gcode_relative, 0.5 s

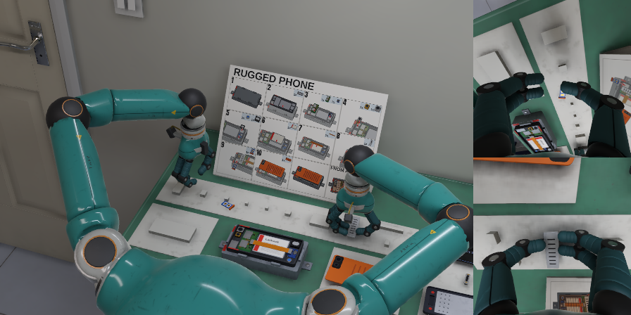R 540 -181 8, 0 0 -100, -4 100 0, 17, tips 0 -18 129, 12 16 130, -12 16 130. L 536 228 77, 0 1 -100, 94 -34 -1, 23, tips 0 20 130, 12 -19 131, -12 -20 131. Base. Camera -754 -376 1331, 72 27 -64, 34 -94 -2

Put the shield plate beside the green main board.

T1 G91 G1 X0.0 Y-0.1 Z6.4 A0.0 B0.0 C0.0 S1.1
T1 M100 (thumb) 0.0 1.3 0.9
T1 M100 (index) 0.0 -1.8 -0.1
T1 M100 (middle) 0.0 -1.9 0.2
T2 G91 G1 X0.0 Y0.0 Z0.0 A0.0 B0.0 C0.0 S22.9
